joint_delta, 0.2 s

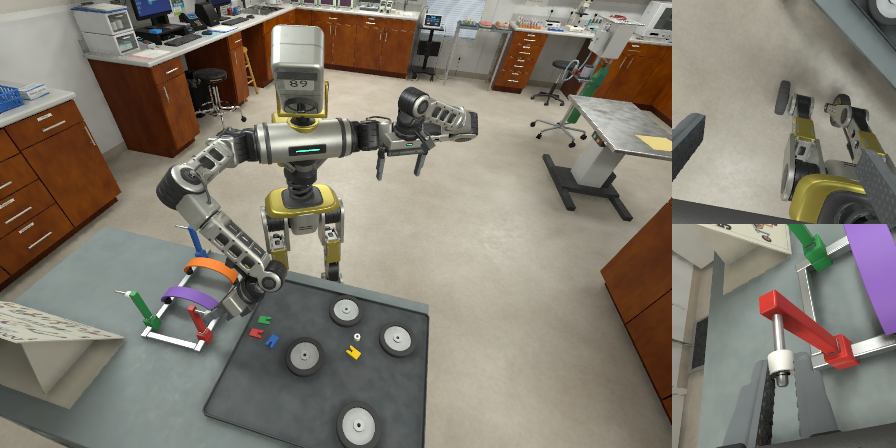R joints 104 24 -135 87 -99 99 5, 471 -324 157, -5 -80 -60, -83 37 -42, 16. L joints 117 65 -74 128 -53 113 -107, 267 241 388, 0 0 -100, 0 -100 0, 110. Torso joints 478. Base. Camera 963 -157 883, -71 22 -67, 25 97 5

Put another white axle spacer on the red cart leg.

R506517493516494495502484 L500499500500500500501500 B500500500
